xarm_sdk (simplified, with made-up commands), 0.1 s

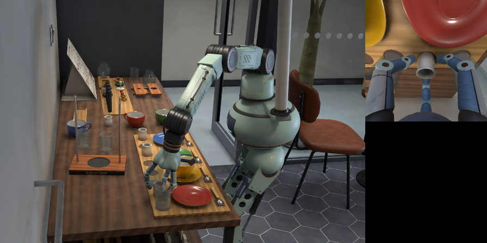R 431 556 46, 21 1 -98, 38 92 9, 51, tips 0 -33 146, 29 17 146, -29 17 146. Base. Camera 499 1905 834, -9 -92 -37, -100 8 5
arm.set_servo_cartesian([430.5, 556.2, 45.9, 174.7, 11.1, 156.5])
arm.set_gripper_position(304)
arm.move_thumb(0.0, -33.2, 146.2)
arm.move_index(28.5, 16.6, 146.3)
arm.move_middle(-29.5, 17.0, 146.5)
base.move(0.0, 0.0, 0.0)

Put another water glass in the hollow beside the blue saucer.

arm.set_servo_cartesian([430.5, 556.2, 59.9, 174.7, 11.1, 156.5])
arm.set_gripper_position(307)
arm.move_index(29.1, 17.1, 146.2)
arm.move_middle(-29.0, 17.0, 146.4)
base.move(0.0, 0.2, 0.0)
